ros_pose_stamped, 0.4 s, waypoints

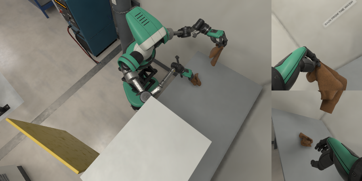R 461 91 960, 8 7 -99, 79 61 10, 42, tips 15 18 124, 21 75 126, 4 75 125, -13 76 122, -28 78 110. L 541 282 1223, 71 -1 -71, -71 2 -71, 0, tips 11 -59 116, 20 -40 119, 3 -65 129, -12 -50 122, -27 -52 109. Base. Camera 539 -602 1993, -30 28 -91, 76 65 -5
right_pose: {position: {x: 0.4612, y: 0.0909, z: 0.9596}, orientation: {x: 0.440, y: 0.897, z: 0.047, w: 0.022}}
right_gripper: {position: 0.0421}
right_thumb: {thumb_x: 0.0148, thumb_y: 0.0183, thumb_z: 0.1243}
right_index: {index_x: 0.0210, index_y: 0.0753, index_z: 0.1256}
right_middle: {middle_x: 0.0040, middle_y: 0.0755, middle_z: 0.1253}
right_ring: {ring_x: -0.0128, ring_y: 0.0762, ring_z: 0.1218}
right_little: {little_x: -0.0275, little_y: 0.0782, little_z: 0.1097}
left_pose: {position: {x: 0.5413, y: 0.2818, z: 1.2232}, orientation: {x: -0.645, y: 0.662, z: -0.272, w: 0.269}}
left_gripper: {position: 0.0000}
left_thumb: {thumb_x: 0.0105, thumb_y: -0.0593, thumb_z: 0.1156}
left_index: {index_x: 0.0201, index_y: -0.0397, index_z: 0.1188}
left_middle: {middle_x: 0.0033, middle_y: -0.0649, middle_z: 0.1287}
left_ring: {ring_x: -0.0124, ring_y: -0.0499, ring_z: 0.1221}
left_little: {little_x: -0.0271, little_y: -0.0521, little_z: 0.1092}
base: {forward: 0.0000, left: 0.0000, turn_left: 0.000}

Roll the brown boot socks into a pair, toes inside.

right_pose: {position: {x: 0.5011, y: 0.1561, z: 0.9019}, orientation: {x: 0.423, y: 0.906, z: 0.023, w: 0.012}}
right_gripper: {position: 0.0515}
right_thumb: {thumb_x: 0.0148, thumb_y: 0.0136, thumb_z: 0.1243}
right_index: {index_x: 0.0210, index_y: 0.0801, index_z: 0.1256}
right_middle: {middle_x: 0.0040, middle_y: 0.0803, middle_z: 0.1253}
right_ring: {ring_x: -0.0128, ring_y: 0.0811, ring_z: 0.1218}
right_little: {little_x: -0.0275, little_y: 0.0829, little_z: 0.1097}
left_pose: {position: {x: 0.5412, y: 0.2817, z: 1.2230}, orientation: {x: -0.645, y: 0.662, z: -0.272, w: 0.268}}
left_thumb: {thumb_x: 0.0198, thumb_y: -0.0794, thumb_z: 0.1016}
left_index: {index_x: 0.0194, index_y: -0.0325, index_z: 0.1141}
left_middle: {middle_x: 0.0048, middle_y: -0.0429, middle_z: 0.1180}
left_ring: {ring_x: -0.0123, ring_y: -0.0494, ring_z: 0.1220}
left_little: {little_x: -0.0270, little_y: -0.0521, little_z: 0.1092}
